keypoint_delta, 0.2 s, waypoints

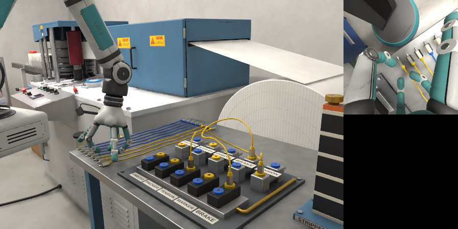R -218 344 856, -19 97 -17, 73 26 63, 41, tips 0 -29 133, 113 -36 129, 17 23 133, -16 23 133, -112 -37 129. Base. Camera 1189, -1 26 97, 100 3 0

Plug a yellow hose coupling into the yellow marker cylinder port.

R498517494493498501502500503t500500500i500499500m500500500r500500500l500500500 B500500500
